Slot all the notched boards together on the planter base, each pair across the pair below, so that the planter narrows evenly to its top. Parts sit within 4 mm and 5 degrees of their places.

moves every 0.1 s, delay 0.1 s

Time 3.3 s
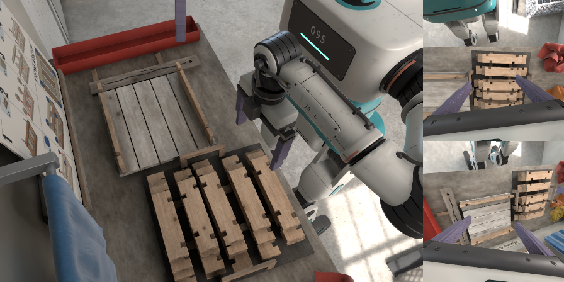C558 R478654435494593463508464407128e516598525 L526665351500600500549500413128e573611294

R491501497487506496500e502531513
R493502492487504496500e498532509
R495503488488502496500e494533506
R496503484488500496500e491531502
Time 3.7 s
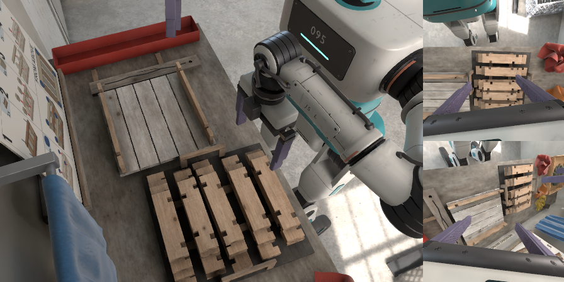C558 R474655433496584446498446416128e517612531 L526665351500600500549500413128e573611294

R498502479489499496500e487530499
R501502476490497496500e483529495
R503501472490496497500
R505501470492495497500e481522489
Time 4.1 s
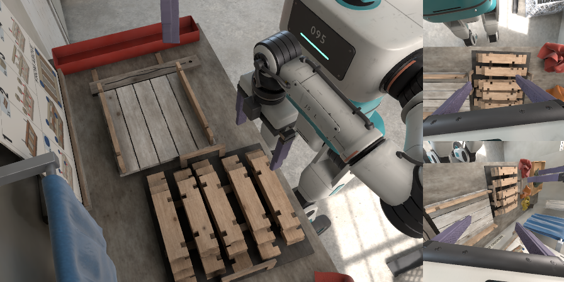C558 R474656424503574432497433426128e512626531 L526665351500600500549500413128e573611294

R507500470493494498500e477521485
R508500469494493499500e478516484
R510499469496492499500e479505483 Le500501501
R511498471498492500500e479499483
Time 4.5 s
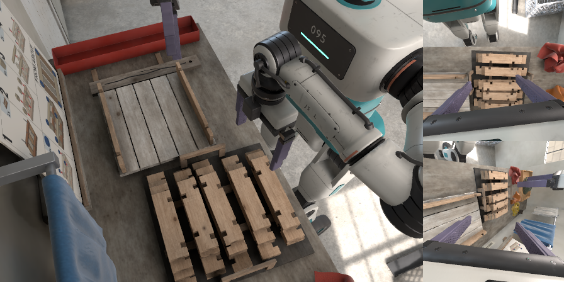C558 R478656409513566426502425433128e500635523 L526665351500600500549500413128e573611294

R512499472499492501500e479497481
R512500474499493501500e482497482
R511501478500494502500e485495485
R510501481501494502500e486494485
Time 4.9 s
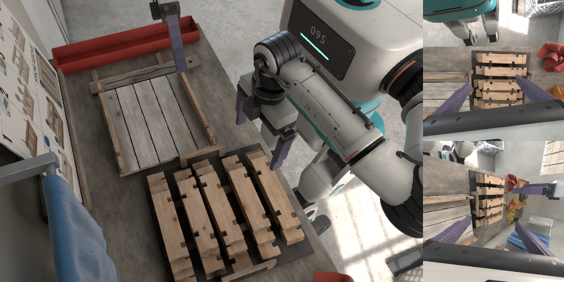C558 R482656398519566427510425435128e494634516 L526665351500600500549500413128e573611294

R509501483501494502500e487493485
R508501485501495503500e490491487 Le500500500
R507502488502496503500e492490488
R506502490502497502500e493490489
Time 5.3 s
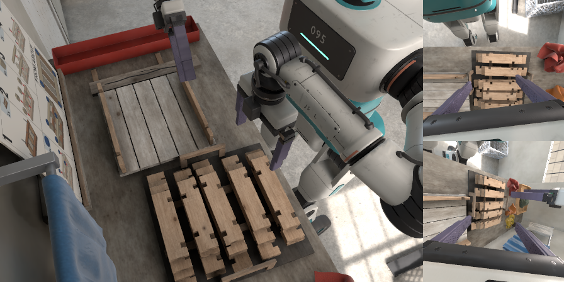C558 R486657391523568430518427434128e488630510 L526665351500600500549500413128e573611294

R505501492501498502500e495494492
R503501495501498502500e497494495
R502501497
R501501498
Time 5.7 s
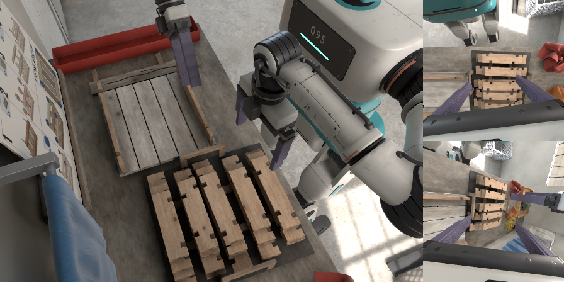C558 R488657388523570433523429433128e485627506 L526665351500600500549500413128e573611294

R501501499
hold
hold
R499500500503504501460 L495504497500505500460
R497501501505510502460 L489508493500511500460
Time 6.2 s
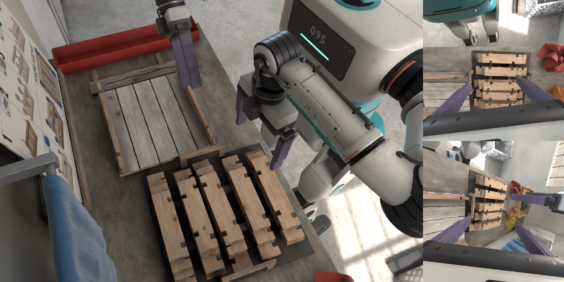C558 R488657388523570433523429433128e485627505 L526665351500600500549500413128e573611294

R496501501508516502460 L482514489500517500460
R496502501510520502500 L476518487500522500500
R496502502512523501460 L472522485500525500500
R496502503512524500460 L471523483500527501460
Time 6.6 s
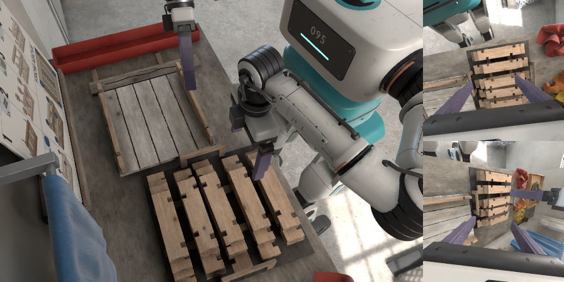C558 R487658388507578438509438422091e484622503 L519670347501600500527500404111e570616294

R496502503512525499460e493476477 L471523483500528501472
R496502504513526498478 L470523483499528501500
R497501504513526497500 L470523483499528501500
R498502504512525495500 L470523483500529501500
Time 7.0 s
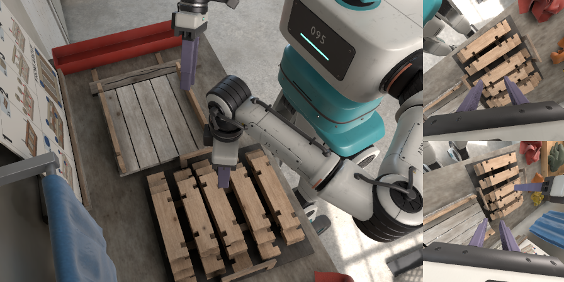C558 R485659390486590458472456415034e481610490 L505682339501600500480500402062e564624297

R499502504511525494500 L470523483500528501500e489508508
R500502505511526493500 L469523483500528502500
R501501505510526493500 L469523483500528502500
R502500504509525492500 L470523482499528501500
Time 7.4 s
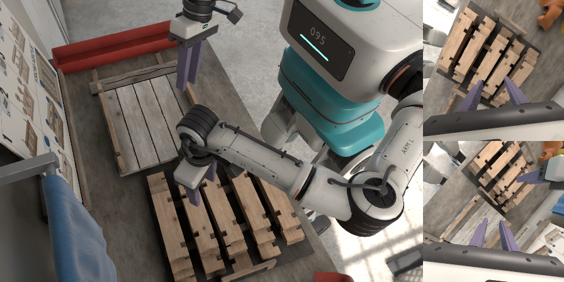C558 R484660392483596477442472424034e480605480 L493691333501600501446501416062e560628300

R502500503508525491500e500489480 L470523483499528501500
R502501503507525490500 L470522484499528501500
R503501502506525489500 L473520485500525501500
R503501502505524489500 L477517487500521502500
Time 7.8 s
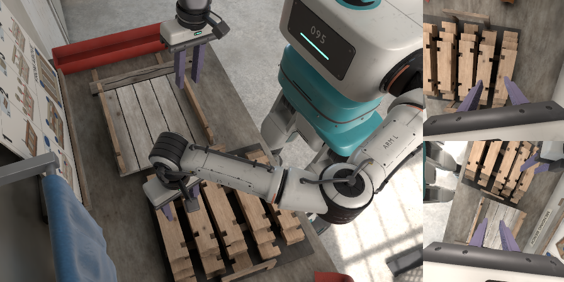C558 R485660393491599495414490450034e479601470 L480701325501600500416501446062e553632307

R503500501504522490500 L484513491499514502500
R503500501502519491500 L490509496499508501500
R502500500501514493500 L495505498499504501500
R501500500501509496500
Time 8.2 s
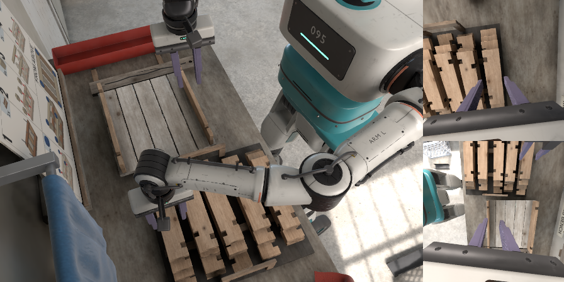C558 R487660394508600502402508483034e479602467 L473707321501600500406501467062e547636314

R501500500500504498500
hold
R500500500
hold
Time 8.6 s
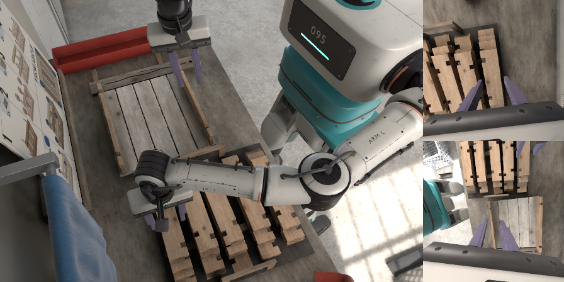C558 R487660394511599501401511489034e479602467 L473707321500600500405500468062e548636314

hold
hold
L500508501501500500500
L501516501
L501521501
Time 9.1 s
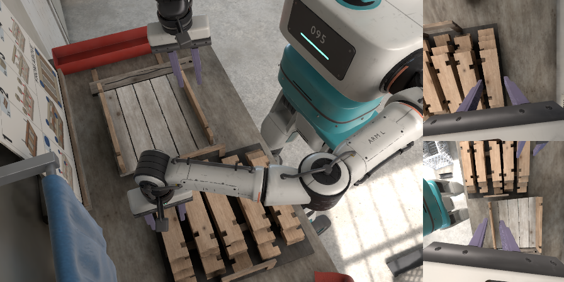C558 R487660394511599501401511489034e479602467 L473710321500600500405500467062e548638314

L500521500
L500519500
L500515500500500500460
L500508500500500500460
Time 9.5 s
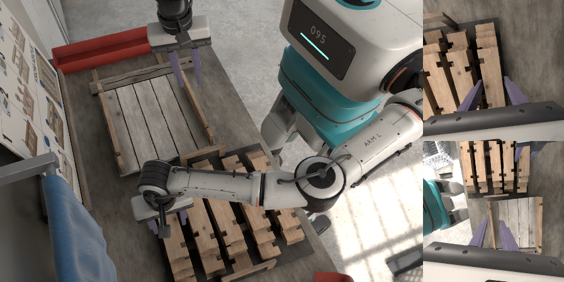C558 R487660394511599501401511489034e479602467 L473717321500600501405500467062e548641315

L500503500500500500460
hold
L500500500500500500460
L500500500500500500490
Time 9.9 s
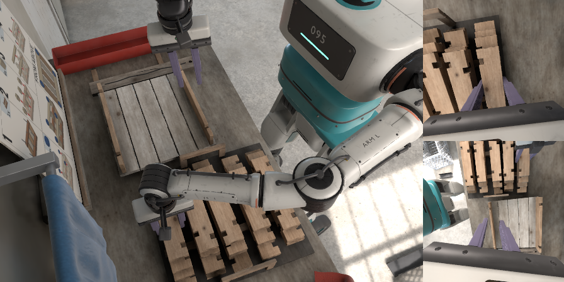C558 R487660394510599501401511489034e479602467 L473719321500600501405500467050e548642315

L500498500500500500490
L500490500500500500490
L501479501
L508471503e507482487
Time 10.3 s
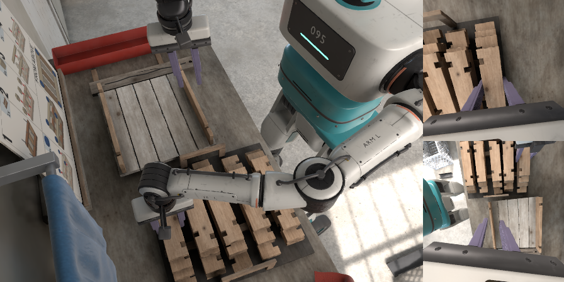C558 R487660394511599501401511489034e479602467 L473717321500600501405500467050e548642315

L518469506
L534479512
L546492516
L554499519
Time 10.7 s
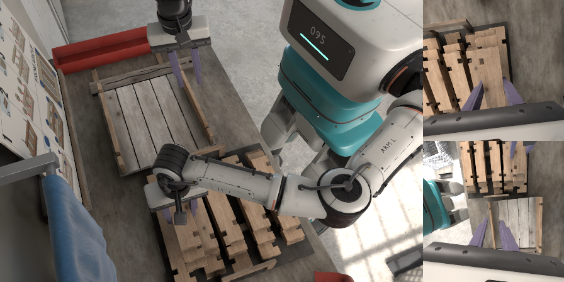C558 R487660394511599501401511489034e479603467 L487707326499600500405499467050e558635302

L557500520e533499474
L559500521e533497477
Re502496500 L559500521
L559500521
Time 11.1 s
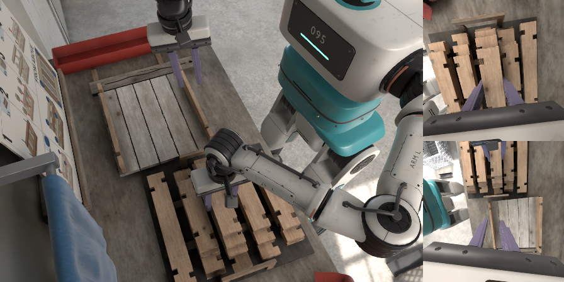C558 R487660394511599501401511489034e479603467 L508707334499600500405499467050e570635293

L558499521
L557500521
L554500520
L542507515
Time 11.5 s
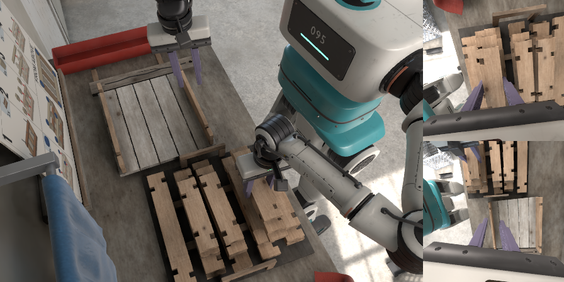C558 R487660394511599501401511489034e479601468 L533707342499600500406499467050e583635287

L526515509
L513516505
L504513502500500499512
L500508500
